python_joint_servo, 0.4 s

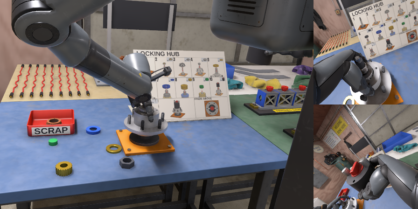R joints -66 62 11 124 12 30 114, 349 -351 345, 41 88 -26, 91 -42 0, 77, tips 10 1 123, 28 93 125, 6 95 125, -17 95 121. L joints 41 49 -90 103 1 -34 103, 478 20 117, -8 -32 -94, -98 22 1, 80, tips 12 2 123, 28 -94 125, 6 -94 125, -14 -43 56. Torso joints 911. Base. Camera -294 539 505, 76 -55 -36, -56 -83 8
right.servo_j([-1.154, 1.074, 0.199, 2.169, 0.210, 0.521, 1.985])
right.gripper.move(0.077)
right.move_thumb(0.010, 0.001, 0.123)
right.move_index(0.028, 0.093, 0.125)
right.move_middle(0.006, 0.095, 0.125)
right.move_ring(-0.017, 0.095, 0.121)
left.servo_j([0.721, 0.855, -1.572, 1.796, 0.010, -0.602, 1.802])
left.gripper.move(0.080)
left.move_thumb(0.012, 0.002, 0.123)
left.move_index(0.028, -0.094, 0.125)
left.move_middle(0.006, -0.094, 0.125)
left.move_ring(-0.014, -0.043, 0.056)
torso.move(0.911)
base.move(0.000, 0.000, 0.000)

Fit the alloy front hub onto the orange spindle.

right.servo_j([-1.162, 1.072, 0.206, 2.175, 0.208, 0.521, 1.986])
right.gripper.move(0.062)
right.move_thumb(0.017, 0.044, 0.118)
right.move_index(0.027, 0.069, 0.125)
right.move_middle(0.005, 0.081, 0.125)
right.move_ring(-0.016, 0.090, 0.121)
left.servo_j([0.793, 0.924, -1.594, 1.912, 0.069, -0.649, 1.805])
left.gripper.move(0.096)
left.move_thumb(0.015, 0.012, 0.122)
left.move_index(0.029, -0.101, 0.125)
left.move_middle(0.006, -0.105, 0.125)
left.move_ring(-0.014, -0.041, 0.062)
